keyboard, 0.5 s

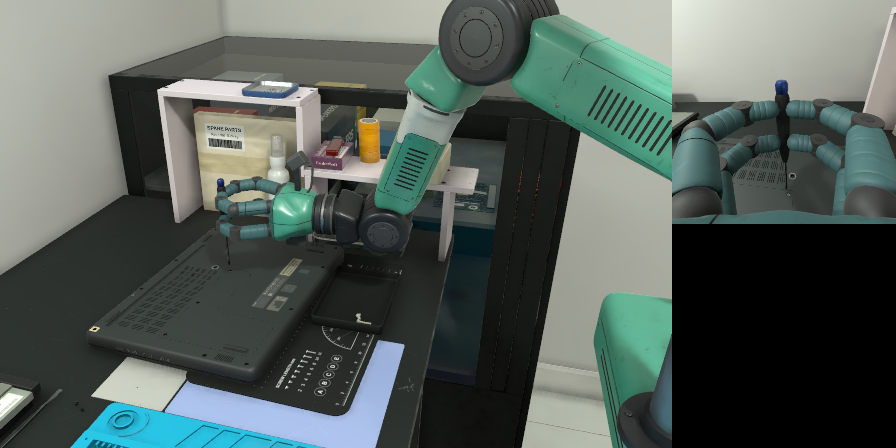R -175 359 800, -98 0 20, 20 1 98, 5, tips 19 -11 130, 18 10 130, -18 10 130, -18 -11 130. Camera 1280, 0 44 90, 100 0 0

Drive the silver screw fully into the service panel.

> d1 s1 q10 x5
